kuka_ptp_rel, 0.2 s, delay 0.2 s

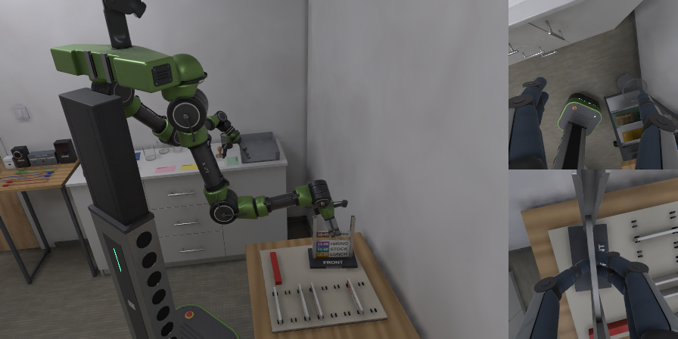R joints 47 6 95 33 -81 89, 452 -554 954, 12 -31 -94, -79 -60 9, 3, tips 0 -11 144, 12 9 146, -12 9 146. L joints 7 36 53 40 -76 100, 714 221 972, 7 -1 -100, 39 -92 3, 126, tips 0 75 145, 12 -74 147, -12 -74 147. Torso joints 774. Base. Camera -591 -1088 1870, 65 59 -47, 64 -76 -6

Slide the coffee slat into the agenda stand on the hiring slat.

R: PTP_REL {A1 0.00, A2 0.00, A3 -0.10, A4 0.01, A5 0.07, A6 -0.05}
R: GRIP(0.0)
L: PTP_REL {A1 -0.01, A2 0.04, A3 -0.07, A4 -0.01, A5 0.03, A6 0.00}
